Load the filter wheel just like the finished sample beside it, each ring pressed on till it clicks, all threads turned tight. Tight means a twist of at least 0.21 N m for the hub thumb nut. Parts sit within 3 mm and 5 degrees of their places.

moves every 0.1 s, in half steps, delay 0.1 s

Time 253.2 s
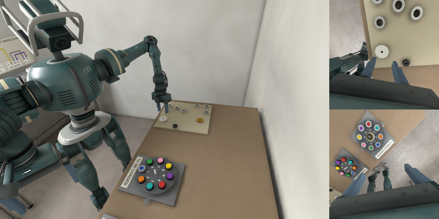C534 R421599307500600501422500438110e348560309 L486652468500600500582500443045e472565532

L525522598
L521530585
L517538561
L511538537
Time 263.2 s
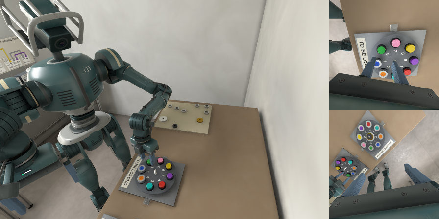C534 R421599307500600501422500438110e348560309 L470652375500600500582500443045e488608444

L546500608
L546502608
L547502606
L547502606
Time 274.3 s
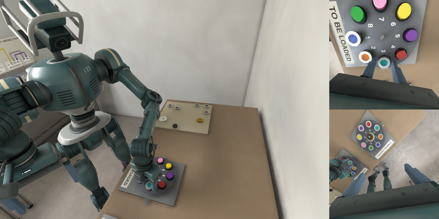C534 R421599308500600500422500438110e348560309 L471661348500600500582500443040e476606423

L500496500
L500482500
L503470513500500500505e518486510
L509464533
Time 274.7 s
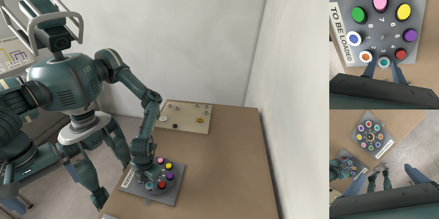C534 R421599307500600501422500438110e348560309 L471659348500600500582500443040e477605424

L516468560
L521476585
L526486601502500501500
L528494608
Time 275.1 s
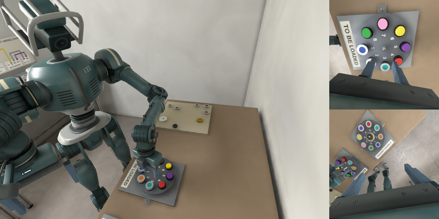C534 R421599307500600501422500438110e348560309 L474653359500600500582500443045e484605434

L527498612
L525500614
L528502614
L530502612
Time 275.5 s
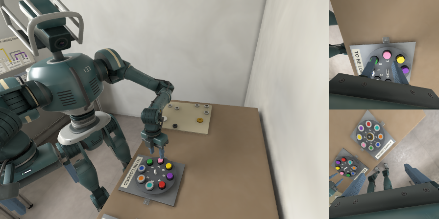C534 R421599307500600501422500438110e348560309 L480652382500600500582500443045e492607456

L528502614
L527502612
L527502612
L527502612e492458617
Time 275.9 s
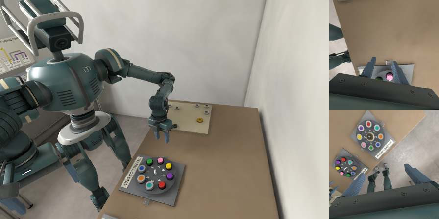C534 R421599307500600501422500438110e348560309 L486652406500600500582500443045e495605480

L526500610
L528500611
L528500611
L528502611
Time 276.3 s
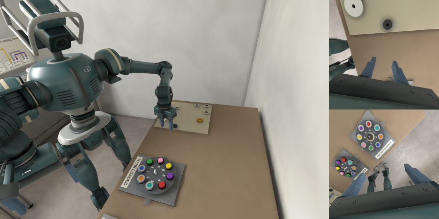C534 R421599307500600501422500438110e348560309 L491652429500600500582500443045e491595504

L528500608
L528500611
L528500611
L528502611
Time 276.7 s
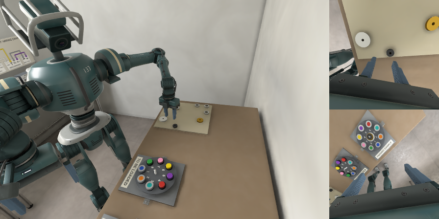C534 R421599307500600501422500438110e348560309 L497652452500600500582500443045e481579523

L528502611
L528504611
L528512608
L526522601e466464516
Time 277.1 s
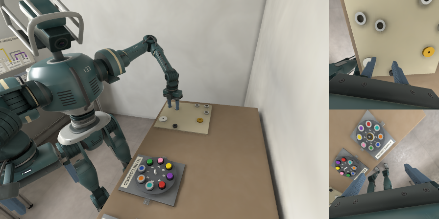C534 R421599307500600501422500438110e348560309 L503652475500600500582501443045e470562533

L521530585
L516538562
L511540540
L505534519
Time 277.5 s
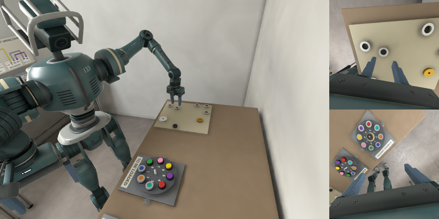C534 R421599308500600501422500438110e348560309 L507658494499600500582501443045e465557535

L502522507
hold
hold
hold
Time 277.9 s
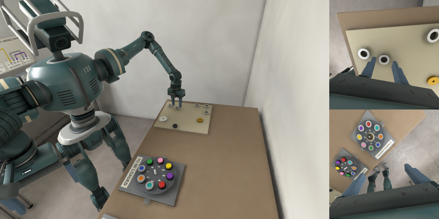C534 R421599307500600501422500438110e348560309 L508663496499600500582501443045e467558534

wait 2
L500510500
L500520500
L498524499
L500522500
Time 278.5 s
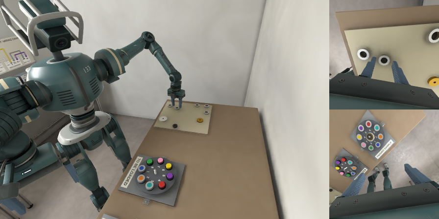C534 R421599307500600501422500438110e348560309 L508665496500600501582501443045e468559534

L500516500
L501510498
hold
L500502500
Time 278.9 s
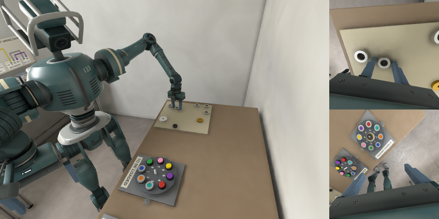C534 R421599307500600501422500438110e348560309 L508669496499600501582501443045e469561533

hold
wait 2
L500500500500500500477
hold
hold
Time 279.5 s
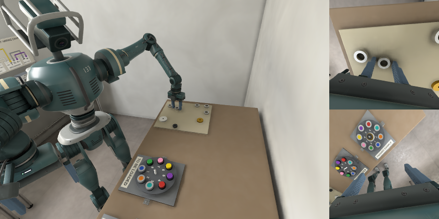C534 R421599307500600501422500438110e348560309 L508669496499600501582501443042e469562533

hold
hold
hold
L500492500
L500480500
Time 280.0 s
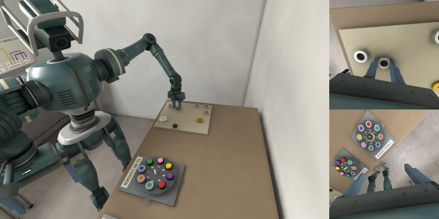C534 R421599307500600501422500438110e348560309 L508669496499600501582501443032e469562533

L500464497
L497448487
L494440466
L490442437
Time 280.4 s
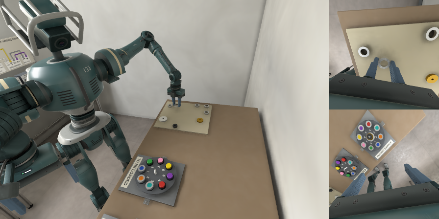C534 R421599308500600501422500438110e348560309 L508660494500600501582500443032e467558534

L486456413
L483472398
L481486391
L480494388
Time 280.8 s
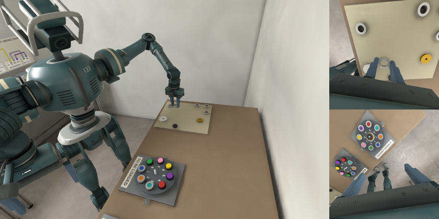C534 R421599307500600500422500438110e348560309 L505652476500600501582501443032e469561533

L482496387
L482498387
L482500387
L480502388
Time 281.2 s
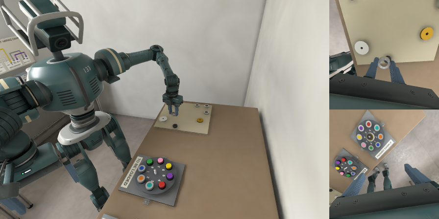C534 R421599307500600500422500438110e348560309 L501651452499600501582501443032e481578525

L482500387e548576407
L480500388
L482498387
L480500388
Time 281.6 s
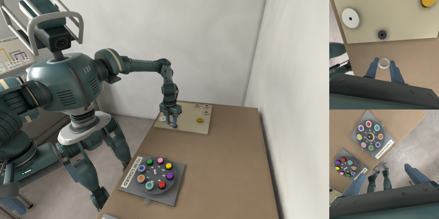C534 R421599307500600500422500438110e348560309 L497651429499600501582501443032e491594506

L480500385
L482500387
L482500387
L480500388
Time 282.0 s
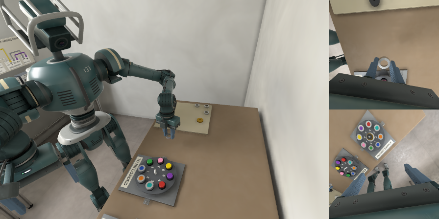C534 R421599307500600500422500438110e348560309 L493651405499600501582501443032e495604482

L480500388
L480498388
L482500387
L482500387
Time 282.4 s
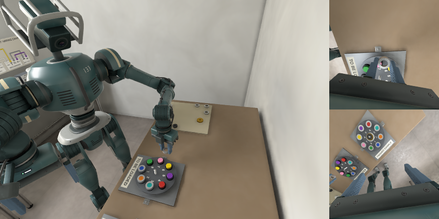C534 R421599307500600500422500438110e348560309 L489651381499600501582501443032e493606458

L482504390
L483508395
L485512408
L490518424
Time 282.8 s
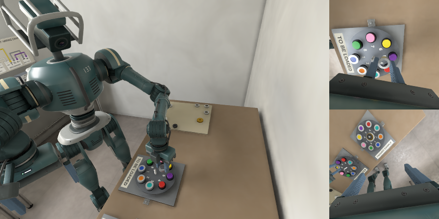C534 R421599307500600500422500438110e348560309 L485653359499600501582501443032e486604435

L492522447
L497522469
L500518487
L501510496
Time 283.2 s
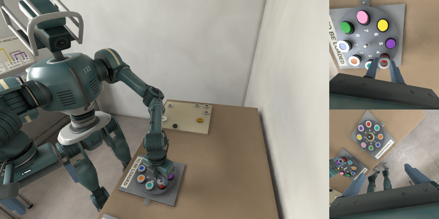C534 R421599307500600500422500438110e348560309 L484657349500600501582501443032e478602424

hold
hold
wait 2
L502504501
L502508501
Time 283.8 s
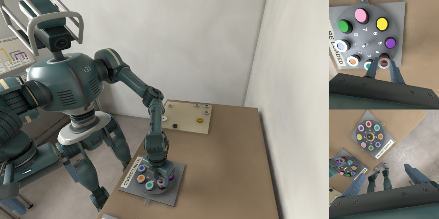C534 R421599307500600501422500438110e348560309 L484657349500600500582501443032e478603423

L500512500
L500512500
L500512500
L500512500
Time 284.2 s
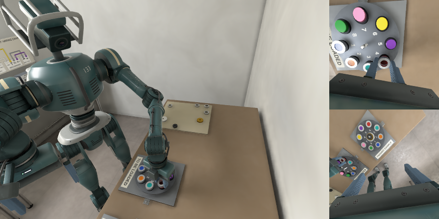C534 R421599307500600501422500438110e348560309 L484660349500600501582501443032e477603423

L500512500
L500510500
hold
hold
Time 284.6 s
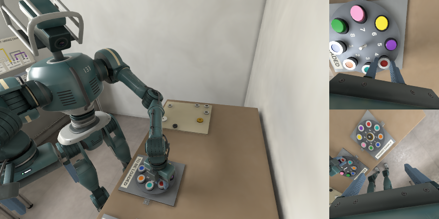C534 R421599308500600500422500438110e348560309 L484662349500600500582501443032e477604423

L500508500
L500512500
L500516500
L500520500
L500522500
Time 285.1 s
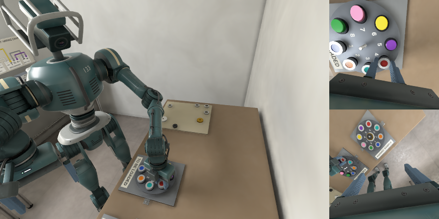C534 R421599308500600500422500438110e348560309 L484662349500600500582500443032e477604423

L500520500
L500510500
L500504500
L498498499
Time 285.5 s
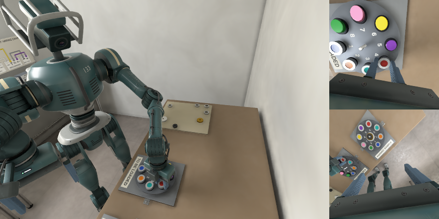C534 R421599308500600500422500438110e348560309 L484662349500600500582500443032e477604423

L498494499
hold
hold
hold
L498494499500500500510
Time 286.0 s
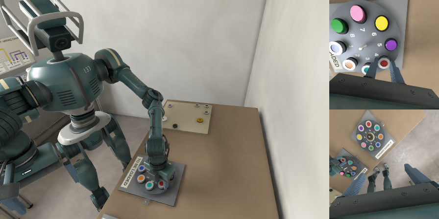C534 R421599307500600501422500438110e348560309 L484662349500600501582500443032e477604424

R500500500 L498494499500500500508
hold
L502502501
L502496501e506492499
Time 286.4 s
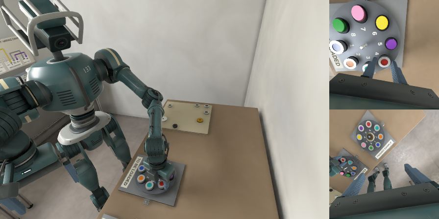C534 R421599307500600501422500438110e348560309 L484661349500600500582500443040e477604423

L502482501
L507470511500500500505
L514464527
L528468548
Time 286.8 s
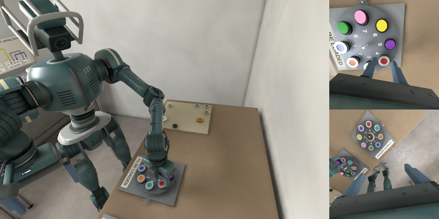C534 R421599307500600501422500438110e348560309 L485657350500600500582500443044e479602424

L540478571
L549488589
L552492594
L555496597
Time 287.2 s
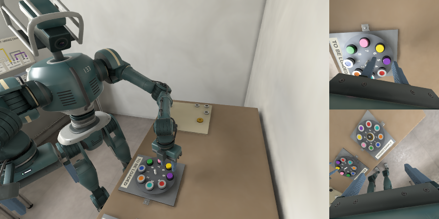C534 R421599307500600501422500438110e348560309 L494652368500600500582500443045e490604443

L555500597
L555500597
L553500596e522488590
L553500596
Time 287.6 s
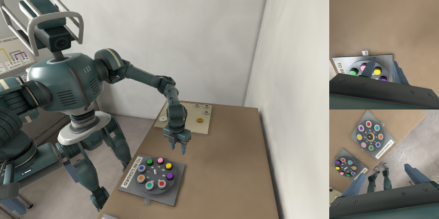C534 R421599307500600501422500438110e348560309 L504652386500600500582500443045e494604458

L555502597
L554502598
L555500597
L553500596
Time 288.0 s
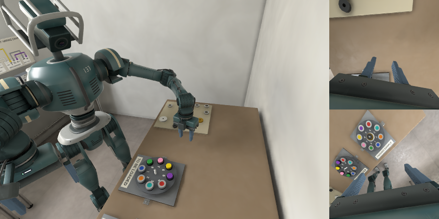C534 R421599307500600501422500438110e348560309 L516652406500600500582500443045e497601476

L555500597
L553500596
L555500597
L555500597
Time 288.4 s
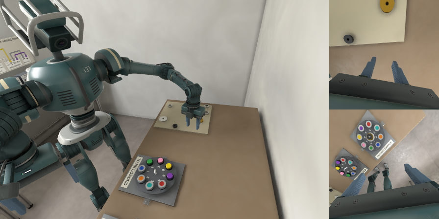C534 R421599307500600501422500438110e348560309 L527652427500600500582501443045e495597492

L555500597
L555500597
L555500597
L553504596
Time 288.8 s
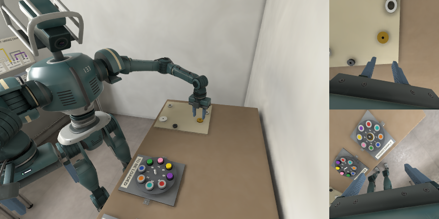C534 R421599307500600501422500438110e348560309 L538652447499600500582501443045e492593504

L555506597
L553514593
L550524587
L540532571
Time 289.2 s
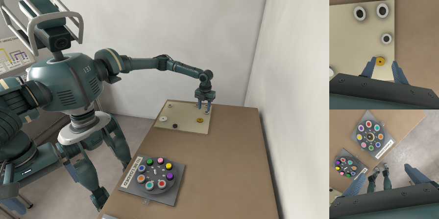C534 R421599307500600501422500438110e348560309 L551655469499600500582501443045e489590510

L529540553
L519540531e504506493
L509532515
L503520505
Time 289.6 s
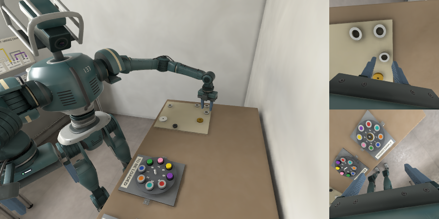C534 R421599307500600501422500438110e348560309 L555662477499600501582501443045e490591509

hold
hold
hold
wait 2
L501510498
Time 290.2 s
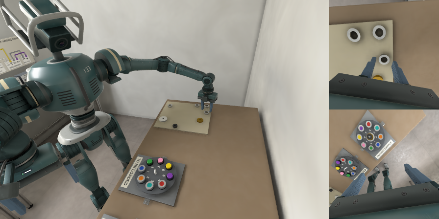C534 R421599307500600501422500438110e348560309 L555664477499600501582501443045e490591509

L501520498
L501524498
L500522500
L500516500
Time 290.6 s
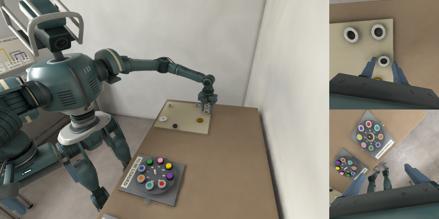C534 R421599307500600501422500438110e348560309 L555667477499600501582501443045e490593508

L500510500
L500504500
hold
hold
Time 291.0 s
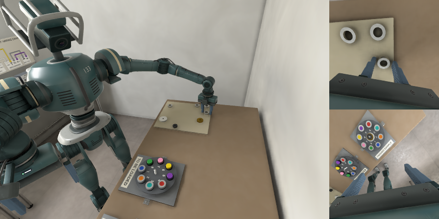C534 R421599307500600501422500438110e348560309 L555669477499600501582501443045e490594507

hold
hold
L500500500500500500477
hold
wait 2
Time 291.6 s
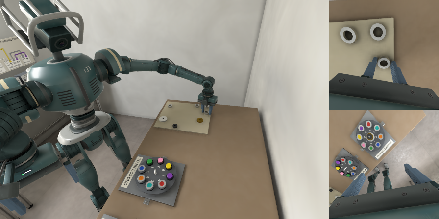C534 R421599307500600501422500438110e348560309 L555669477499600501582501443032e490594507

hold
hold
L500494500
L500482500
L500464497
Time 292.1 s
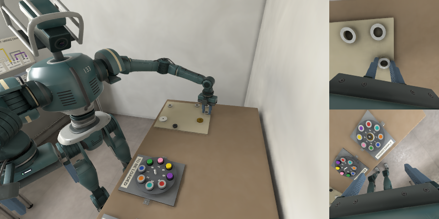C534 R421599307500600501422500438110e348560309 L555669477499600501582501443032e490594507

L495448491
L485440475
L471442447
L460452426
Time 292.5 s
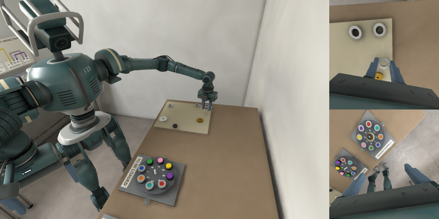C534 R421599307500600501422500438110e348560309 L553658473500600501582501443032e489589510

L451466411
L448482406
L446492402
L448498400
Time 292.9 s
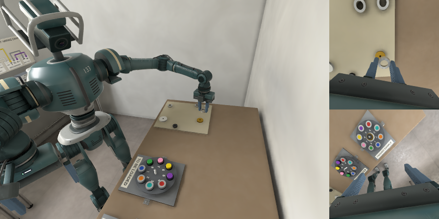C534 R421599307500600501422500438110e348560309 L545652457500600501582501443032e491590508

L448500400e516516456
L448500400
L446500402
L445502400
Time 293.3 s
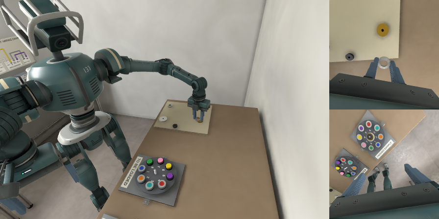C534 R421599307500600500422500438110e348559309 L532651434500600501582501443032e494595496

L446500402
L448500400
L448500403
L448500400
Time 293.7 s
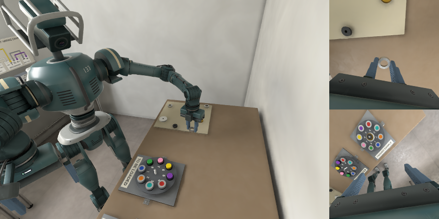C534 R421599307500600500422500438110e348560309 L523652415500600501582501443032e496599485

L446500402
L448498400e498506411
L446498402
L446500402
